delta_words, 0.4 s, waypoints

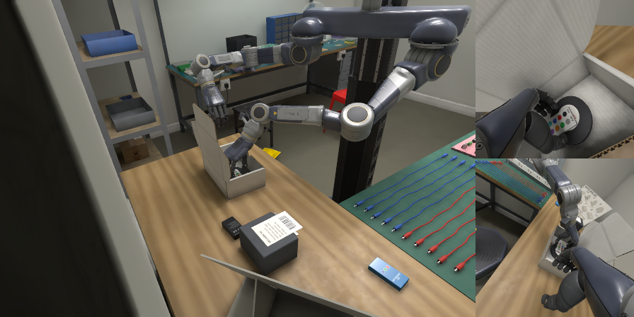R -102 484 1074, 8 100 3, 37 0 -93, 60, tips 15 9 124, 21 84 126, 4 84 125, -13 84 121, -27 87 109. L -54 596 850, 0 100 0, 89 0 45, 51, tips 15 -12 124, 21 -79 125, 4 -78 125, -12 -78 122, -28 -74 109. Base. Camera 637, -4 54 84, 100 7 0

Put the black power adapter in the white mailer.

R right 1 near 2 tipaway 0 close 1t500500500i500500500m500500500r500500500l500500500 L right 9 up 82 near 9 close 2t500498500i500500500m500500500r500498500l500493500 B500500500
